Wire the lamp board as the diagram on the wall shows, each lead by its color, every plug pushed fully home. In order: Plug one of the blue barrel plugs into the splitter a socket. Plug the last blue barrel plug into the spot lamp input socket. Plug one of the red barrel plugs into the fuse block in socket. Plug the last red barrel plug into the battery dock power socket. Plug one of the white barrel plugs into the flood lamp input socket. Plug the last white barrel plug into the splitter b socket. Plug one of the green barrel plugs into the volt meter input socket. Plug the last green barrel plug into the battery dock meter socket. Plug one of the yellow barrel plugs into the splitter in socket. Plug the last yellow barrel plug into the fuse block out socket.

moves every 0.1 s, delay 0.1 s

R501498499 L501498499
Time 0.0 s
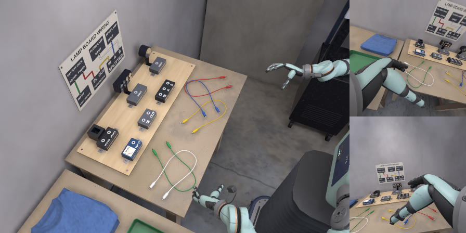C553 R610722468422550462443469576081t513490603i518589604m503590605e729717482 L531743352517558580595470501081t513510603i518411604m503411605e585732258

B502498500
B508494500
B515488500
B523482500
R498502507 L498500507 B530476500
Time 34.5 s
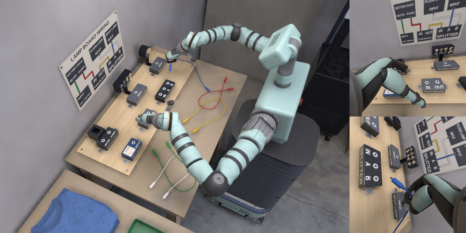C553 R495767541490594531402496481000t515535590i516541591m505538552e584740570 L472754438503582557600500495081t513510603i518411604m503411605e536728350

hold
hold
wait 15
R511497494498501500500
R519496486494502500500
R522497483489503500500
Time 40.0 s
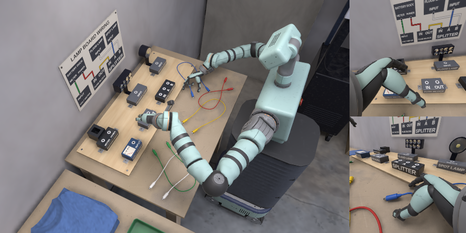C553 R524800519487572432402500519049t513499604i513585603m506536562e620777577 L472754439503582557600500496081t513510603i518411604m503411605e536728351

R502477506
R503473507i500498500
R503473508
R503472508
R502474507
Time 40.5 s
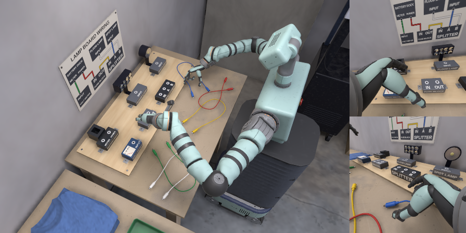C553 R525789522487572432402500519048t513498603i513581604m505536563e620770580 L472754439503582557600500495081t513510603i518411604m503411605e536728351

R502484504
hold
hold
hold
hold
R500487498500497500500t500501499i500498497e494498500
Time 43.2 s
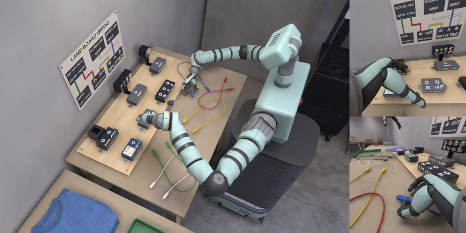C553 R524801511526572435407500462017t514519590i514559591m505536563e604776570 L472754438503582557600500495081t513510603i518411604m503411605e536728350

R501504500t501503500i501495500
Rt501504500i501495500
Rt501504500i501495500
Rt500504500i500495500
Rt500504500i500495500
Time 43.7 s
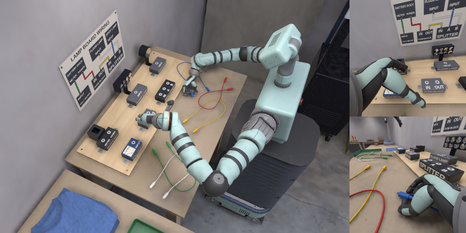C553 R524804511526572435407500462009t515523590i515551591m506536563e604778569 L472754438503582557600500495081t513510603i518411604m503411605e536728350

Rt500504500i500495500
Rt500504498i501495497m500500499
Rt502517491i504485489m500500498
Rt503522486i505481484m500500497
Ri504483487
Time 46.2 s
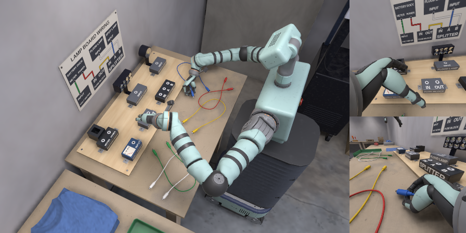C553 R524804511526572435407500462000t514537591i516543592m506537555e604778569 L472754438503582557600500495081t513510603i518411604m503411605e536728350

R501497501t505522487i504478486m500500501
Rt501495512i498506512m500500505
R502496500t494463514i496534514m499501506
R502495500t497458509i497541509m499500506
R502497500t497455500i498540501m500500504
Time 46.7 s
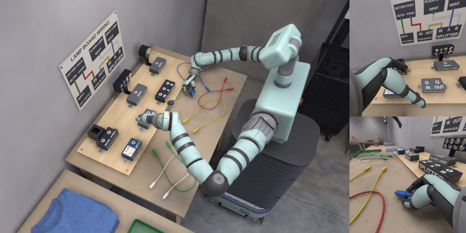C553 R524802511526572435407499462000t515532602i514548603m506537558e604777569 L472754438502582557600500495081t513510603i518411604m503411605e536728350

R501498500t498466492i500530493
R501496500t499477492i500510497
R502494501t500497499i500499500
R501486503t501507503
R499478506t500511504i500497501
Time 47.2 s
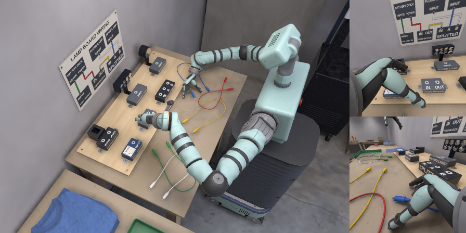C553 R524800511526572435407500462068t513482600i513588604m506537562e604776570 L472754439503582557600500495081t513510603i518411604m503411605e536728350

R498474507t500507503
R498473507
R498472507
R499473507
R500483505
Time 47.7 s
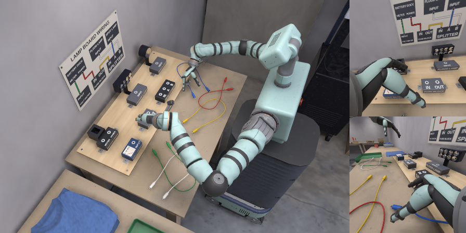C553 R522787514526572435407500462056t513493604i513584605m506537562e602769573 L472754438503582557600500495081t513510603i518411604m503411605e536728350

R501493502
hold
hold
R501488500500499500500t500503500i500499500
R500481500501496500500t500506498i500494496
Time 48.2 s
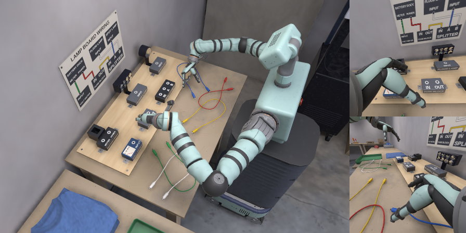C553 R522783516526572435407500462055t513493604i513584605m506537562e601766574 L472754438503582557600500495081t513510603i518411604m503411605e536728350

R497499503501491500500t500510493i500490490
R495522506500487500500t500512488i500491489
R496531504499487500500t500511488i500492489
R499530501500490500500t500508494i500495496
R503523498500495500500t500509500i501491498m500500499
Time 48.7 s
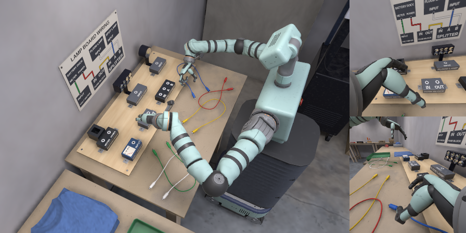C553 R520788517537572441415500447034t513508594i513570595m506537562e595766570 L472754438503582557600500496081t513510603i518411604m503411605e536728350

R505515497500498501500t500498499i500501498m500500501
R504507497t500501498i500500498
Ri500500498
Ri500498500
Rt500504499i500496499m500500499
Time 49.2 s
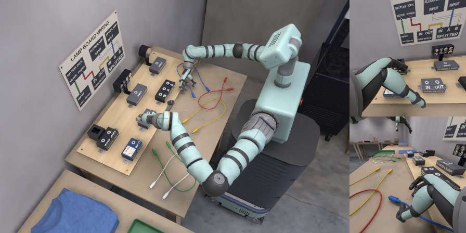C553 R521796516540572443418499443027t513512591i513566591m506537563e594770567 L472754438503582557600500495081t513510603i518411604m503411605e536728350

R502499500501500500500t501516496i502485495m500500497
R506501494504503502500t500501500i500500501m499500500
R510503488506506504500t500496500i499504501m500500501
R509501491504504503500t500492501i499508502
hold
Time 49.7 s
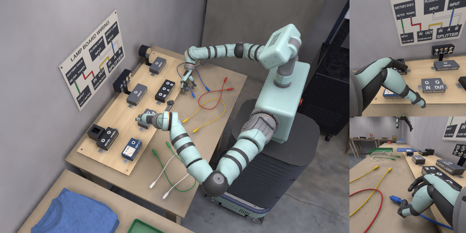C553 R523797514535576445416500446019t513518590i514561591m505537562e597771569 L472754438503582557600500495081t513510603i518411604m503411605e536728350

hold
R501499500500500500500
R501499500
R502499500501501500500t500502500i500497500
R504502497504504502500t500504500i500495500
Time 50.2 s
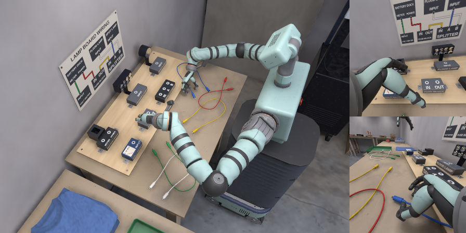C553 R524797513534577446415500447024t514514590i514565591m506537563e598771569 L472754438503582557600500495081t513510603i518411604m503411605e536728350

R507506494506506504500t500504500
R508507493508507505500t500503500i500495500
R507506493508507505500t500502500i500495500
R504505496504505503500t500502500i500495500
R502504499t501503500i501495500
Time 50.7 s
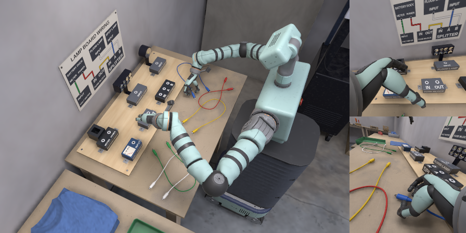C553 R526801510523585452410500456017t514518590i514558591m506537563e603773572 L472754438503582557600500495081t513510603i518411604m503411605e536728350

R501502500500500500500t501503500i501495500
Rt501504500i501495500
Rt500504500i500495500
Rt500504500i500495500
Rt500504500i500495500
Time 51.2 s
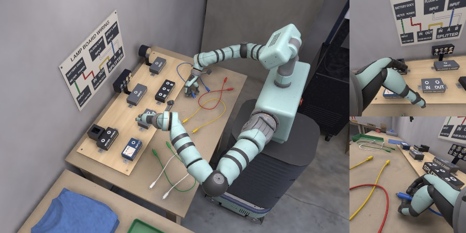C553 R526802510522585452409500458008t515523590i515550591m506537563e603773571 L472754438503582557600500495081t513510603i518411604m503411605e536728350

Rt500504500i500495500
Rt500500499i500499500
Rt501511494i502489492m500500499
Rt503522486i505480483m500500497
Rt504526483i506477479
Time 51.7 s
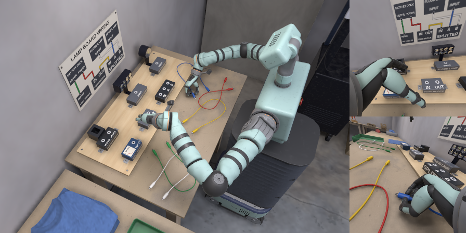C553 R526802510522585452409500458004t515526590i516547592m506537562e603773571 L472754438503582557600500495081t513510603i518411604m503411605e536728350

Rt503522485i504480482m500500497
Rt502521487i504481486m500500497
R501497500t501517490i503484490
R501488500501500501500t501516491i503485490m500500497
R500477501502500502500
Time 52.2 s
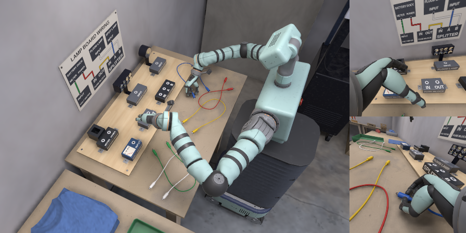C553 R526802510522585452409500458003t515527591i515547592m506537558e603773571 L472754438503582557600500495081t513510603i518411604m503411605e536728350

R498471501507499504500
R496469500512498507500m500500498
R494471500515498509500
R494475500515499509500
R493477500515499509500i503484488m500501498
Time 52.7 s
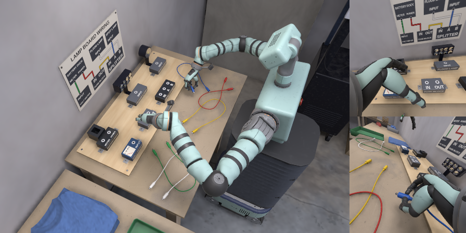C553 R524790510516592465410498456003t515527591i516547593m506537555e599763574 L472754438503582557600500496081t513510603i518411604m503411605e536728350

R491478500515498509500
R490480500516498509500
R489481500516498510500
R487481500515498510500
R486483501515498509500
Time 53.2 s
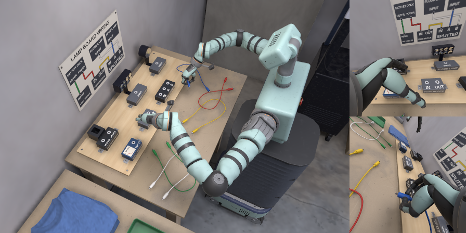C553 R517778511498600497412496452004t515526591i516547593m506538553e591752573 L472754438503582557600500496081t513510603i518411604m503411605e536728350

R485485501515499509500
R484486501516499510500
R482488501516498510500
R482490501515498509500t502517490i504483487
R481492501515498510500t502520487i504481484
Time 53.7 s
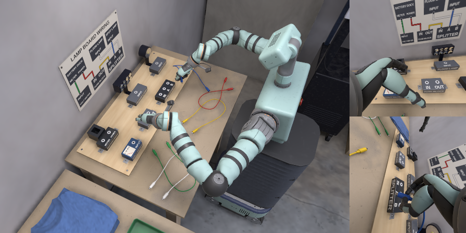C553 R507770513480595525414496448004t515526591i516547593m506538553e583745568 L472754438503582557600500496081t513510603i518411604m503411605e536728350

R481495500516498510500t503523485i506478481
R480498501516499510500t503526482i506476478
R481502501515499510500t504528479i507475475
R481506501515498510500t505530475i508474471
R481510501515498509500
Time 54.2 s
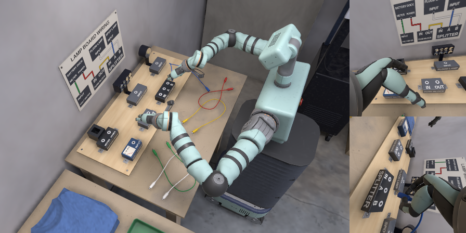C553 R495769514464579550417497445003t515526592i516546593m506538553e577744561 L472754438503582557600500496081t513510603i518411604m503411605e536728350

R483518501512498507500t504530475
R486525501509499506500
R492524501
R497518500
R500510500t504527477i507474474
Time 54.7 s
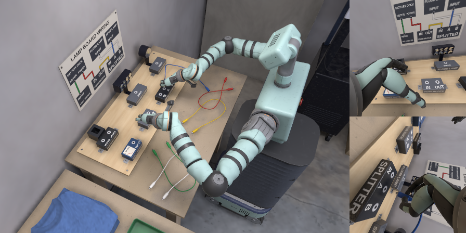C553 R485779515455562563418499443003t515527592i515547593m506538553e574751555 L472754438503582557600500496081t513510603i518411604m503411605e536728351

R502504501t503524481i506476478m500501498
Rt502521485i505479482
Rt501517489i504482487
R501499500t501516490i504484488
Rm500499501
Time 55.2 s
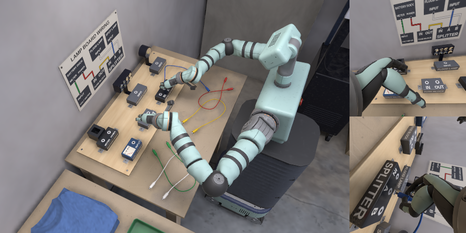C553 R485782515454563563418498442004t515527592i516547593m506539551e574752555 L472754438503582557600500495081t513510603i518411604m503411605e536728350

hold
R502501501500500499500
R503505501500500497500
R502507500
R501506500500500499500
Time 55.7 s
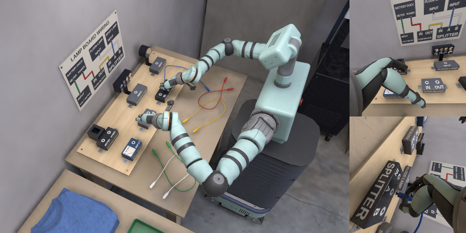C553 R485783515455563563418499442004t515526591i515546593m506538552e574753554 L472754438503582557600500495081t513510603i518411604m503411605e536728350

R502504500
R502503500
hold
Rt501517490i504483487m500500501
Rt502520487i505481484
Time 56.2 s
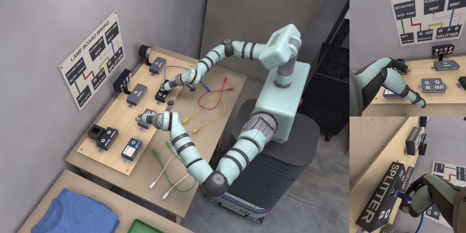C553 R485786515456564563418501442004t515526591i515546592m506538552e574754554 L472754438503582557600500495081t513510603i518411604m503411605e536728350

Rt502523484i505478481
Rt503527481i506476477
R502501501t504529477i507474473
R502502501t504530475i507473471
R501503501
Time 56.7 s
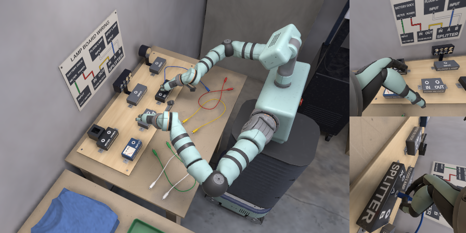C553 R485786515456564563418501442003t515527591i516547592m506538553e574754554 L472754438503582557600500495081t513510603i518411604m503411605e536728351

R501504501
hold
hold
R502505502
R502507503
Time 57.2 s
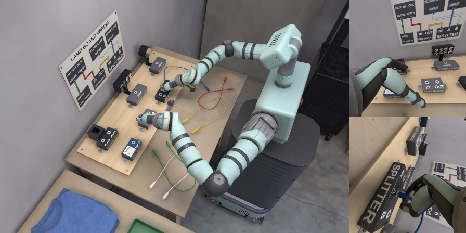C553 R485787515456564563418501442003t515528591i515548593m506538553e574755554 L473754438503582557600500496081t513510603i518411604m503411605e536728351

R502508503
R502508503t506527477i508471470
R503507502
R504510502
Rt507526477i508470471
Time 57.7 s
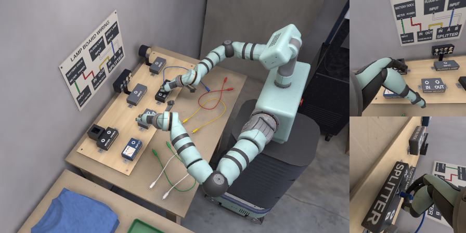C553 R485789515456564563418500443002t512530590i515550593m506538553e575756554 L473754438502582557600500495081t513510603i518411604m503411605e536728351

R503508501
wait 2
R501503500
R500498499
R500496499
R500494499
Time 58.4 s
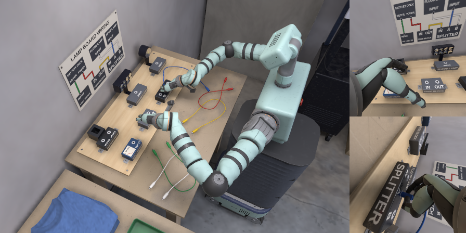C553 R485790515456564563418500443001t512530589i515550593m506538553e575756554 L472754438503582557600500495081t513510603i518411604m503411605e535729351

hold
hold
hold
hold
hold
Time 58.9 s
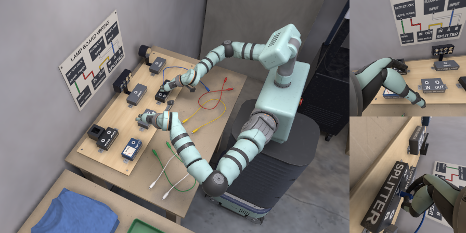C553 R485789515456564563418501443001t513530589i515550593m506538553e575756554 L472754439503582557600500495081t513510603i518411604m503411605e536728350

hold
hold
hold
R503502500t504523484i506474478
R504506501t501510495i502488494
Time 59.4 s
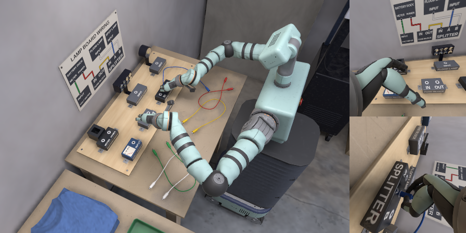C553 R485789515456564563418501443001t513530589i515550593m506538553e574755554 L472754439503582557600500495081t513510603i518411604m503411605e536728350

R504504501t500499500i501500500
R503499502t502498500i500501500
Rt502498500i499502499
Rt501497500i499503500
Rt500495500i499505499m500500501
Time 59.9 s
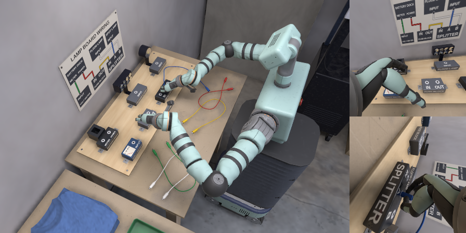C553 R485789516456564563418501442004t513529589i515552593m506538553e575756554 L472754438503582557600500496081t513510603i518411604m503411605e536728351

Rt500490502i499510499m500499504
Rt500490502i499509498m500498506
R503496499t501497501i500501499m500499506
R507488494t500496500i499503500m500500505
R514479489499500499500t499495500i499504500m500500504
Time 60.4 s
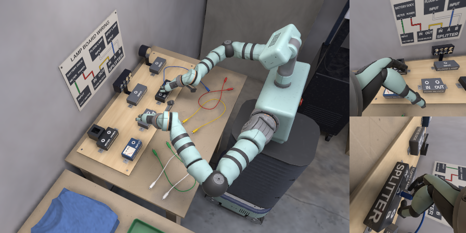C553 R486789515456564563418501443017t514519591i514560592m506536559e575756554 L472754438503582557600500495081t513510603i518411604m503411605e536728350

R522473488494500497500t499495500e500488506
R527471491489501494500
R526477497486501491500
R523484503485501490500
R522488506484501490500
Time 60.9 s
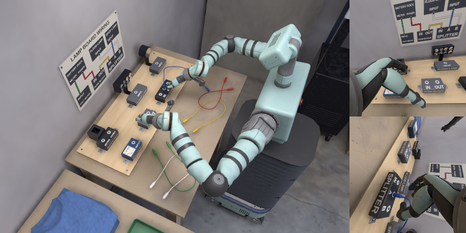C553 R498777510464578551418500443024t513514591i513565592m506536562e576751559 L472754438503582557600500495081t513510603i518411604m503411605e536728351

R522491508484502490500
R523494510484502490500
R523496511484501490500
R522497512484501490500
R521499513484501490500
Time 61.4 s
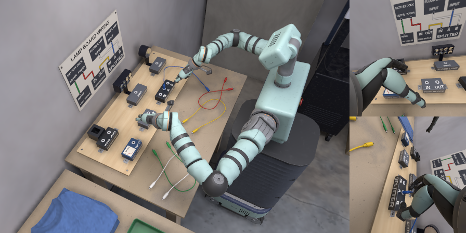C553 R510774514481595526416498445024t513514591i513565592m506536562e585749569 L472754438503582557600500495081t513510603i518411604m503411605e536728350

R520501514484501490500
R520502515484502490500
R520504515484502489500
R520505514484501490500
R519506514484501490500
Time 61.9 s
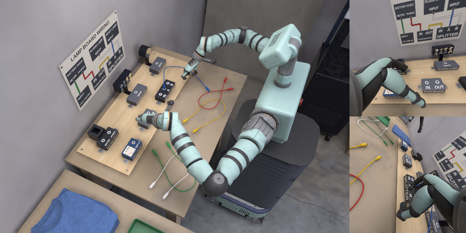C553 R521776520499600496414498448024t513514591i513565592m506536562e596751577 L472754438503582557600500495081t513510603i518411604m503411605e536728350

R519507514484501490500
R519509513484501490500
R518510513484501490500
R518511513484501490500
R518513511484501490500
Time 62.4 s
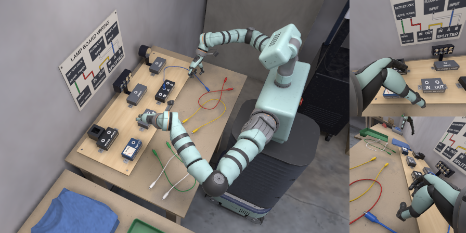C553 R532781527517593466413498451024t513514591i513565592m506536562e609756582 L472754439503582557600500495081t513510603i518411604m503411605e536728350

R517514510485501490500
R516516508485501491500
R516518505487501492500
R514519502489501493500
R511518498493500495500
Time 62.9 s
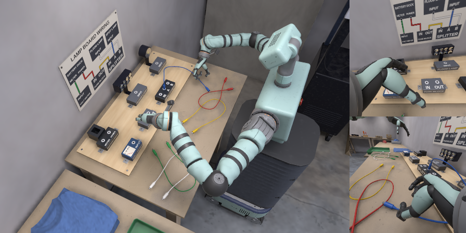C553 R540789530529577444412499453024t513514591i513565592m506536562e618764583 L472754439503582557600500495081t513510603i518411604m503411605e536728350

R508515496497500498500
R504508497
hold
R501499500500500500500
hold
R502499498t501503500i501496500
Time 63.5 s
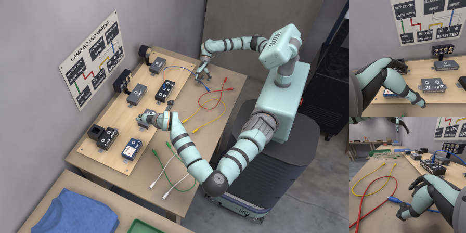C553 R543796529532572438412500453024t513514591i513565592m506536562e621768581 L472754439503582557600500495081t513510603i518411604m503411605e536728350

R507503489t501505500i501495500
R511509482i501495500
R510513482500499500500i500495500
R507514487i500495500
R505512493t500502500i500495500
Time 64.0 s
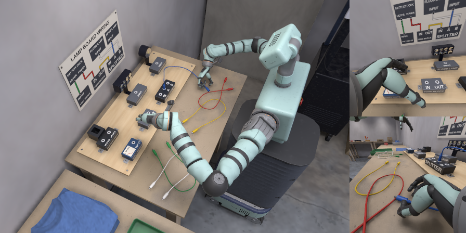C553 R546800522533572439412500452016t514519591i514558592m506536562e623771580 L473754438503582557600500495081t513510603i518411604m503411605e536728350

R502508498t500503500i500495500
Rt501503500i501495500
Rt501503500i501495500
Rt501504500i501495500
Ri500495500
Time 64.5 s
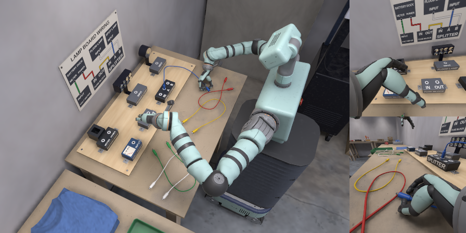C553 R547804521533572439412500452008t515523591i515551592m506536562e623774579 L472754439503582557600500495081t513510603i518411604m503411605e536728351

Rt500504500i501495500
Rt499498499i500495499
Rt500506496i501493496
Rt502519489i504484487m500500498
Rt504529480i506478478m500500497
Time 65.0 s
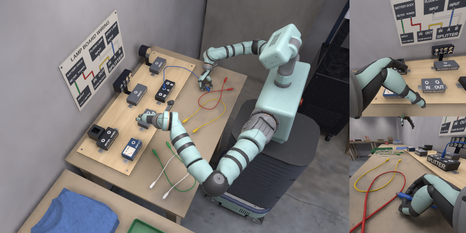C553 R547804521533572439412500452004t515524591i516545592m506536562e623774579 L472754439503582557600500496081t513510603i518411604m503411605e536728351

Rt505530478i507476476
Rt504528481i506477479m500500497
Rt504524484i506479482
R501497500t503520488i505481485m500500497
R500486500501500500500t503521486i505480483
